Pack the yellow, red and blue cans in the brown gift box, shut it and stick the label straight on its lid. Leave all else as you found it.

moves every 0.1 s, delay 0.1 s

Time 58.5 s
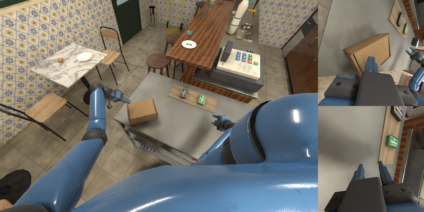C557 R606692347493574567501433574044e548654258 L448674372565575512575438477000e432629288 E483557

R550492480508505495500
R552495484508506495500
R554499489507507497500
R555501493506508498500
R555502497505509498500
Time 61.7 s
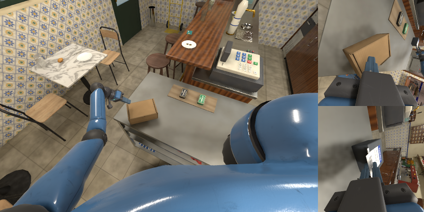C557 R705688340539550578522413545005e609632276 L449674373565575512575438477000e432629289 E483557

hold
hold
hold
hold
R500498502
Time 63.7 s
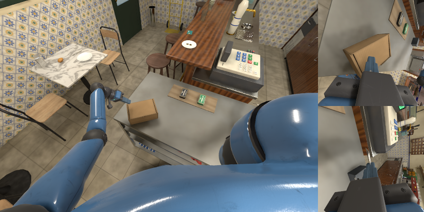C557 R671658353522553582524416548000e588645276 L449674372565575512575438477000e432629288 E483557

R447486507498496504500
R447489510497496504500
R448493514497496504500
R449497518497496503500
R449499520498496502500
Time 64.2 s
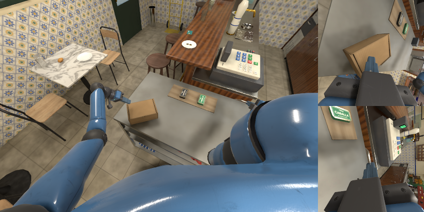C557 R642652359513559580526420554000e574650274 L449674372565575512575438477000e432629288 E483557

R450501522498496502500
R451502522498496502500
R451503522498496501500
R450503520499496500500
R449503518499496500500
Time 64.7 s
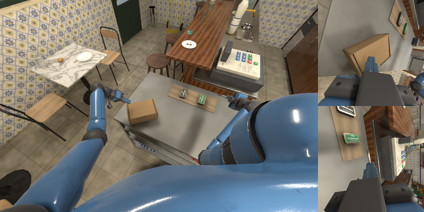C557 R614653370506562578524423559000e563653273 L449674372565575512575438477000e432629288 E483557

R448501515499495501500
R447501512500495501500
R447500509500496500500
R447499507500496500500
R446498503501495500500
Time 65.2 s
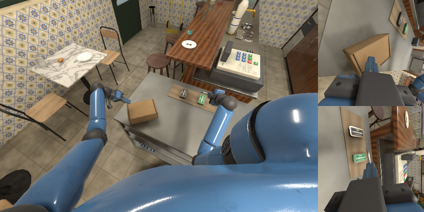C557 R585654377501563577520424562000e555654268 L449674372565575512575438477000e432629288 E483557

R446497500501495500500
R447496497502495500500
R447496495502494500500
R447494491502494500500
R447493488503494500500
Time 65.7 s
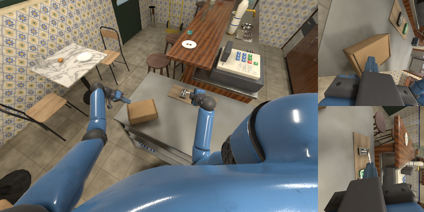C557 R555652376493561579513422562000e551654260 L449674372565575512575438477000e432629288 E483557

R448492485503494501500
R449491483503494502500
R450492481504493501500
R450494482504493501500
R449500486503494501500
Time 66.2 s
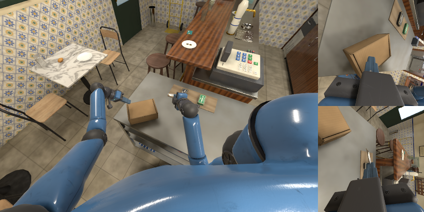C557 R526648367484556581507418557000e553654252 L449674372565575512575438477000e432629288 E483557

R448507491502494499500
R449514499502495497500
R451520505501497497500
R452522506501497496500
R452521505502496495500
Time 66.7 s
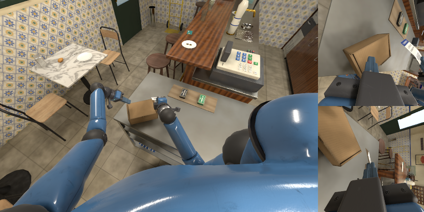C557 R498655365480554582499416555000e554654256 L449674372565575512575438477000e432629288 E483557

R451519501503496495500
R452517497503496495500
R458513495503496496500
R468509495503496498500
R483504497
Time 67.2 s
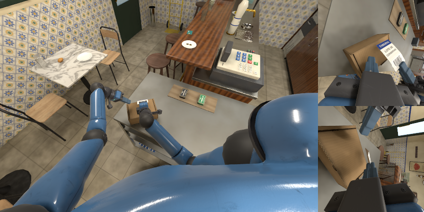C557 R473664364478551584488414549000e546654265 L449674372565575512575438477000e432629288 E483557

hold
hold
R501500500500500499500
hold
hold
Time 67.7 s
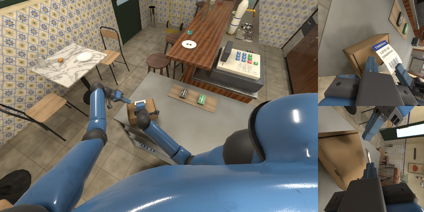C557 R470665363478550584487413548000e544654266 L449674372565575512575438477000e432629288 E483557

R500510500500498500500
R500520499500497501500
R501520499500498501500
R502515498500499500500 L503500501
R502514493 L514504505
